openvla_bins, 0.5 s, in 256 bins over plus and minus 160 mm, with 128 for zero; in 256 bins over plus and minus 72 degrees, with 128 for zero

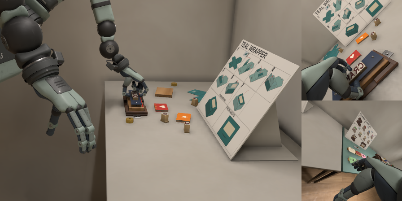R -148 68 686, -5 95 32, 85 20 -48, 81, tips 13 -10 103, 18 89 104, 3 90 105, -11 90 102. L -58 -11 1383, -3 98 19, -99 -1 -13, 20, tips 14 -16 91, 14 -60 92, 5 -38 53, -8 -36 47. Base. Camera 461, 4 -95 -31

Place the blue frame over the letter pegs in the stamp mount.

128 128 128 128 128 128 255 128 128 128 128 128 128 128 128 128 128 128 128 128 133 130 128 128 128 17 128 128 128 128 128 128 128 128 128 128 128 128 128 128 128
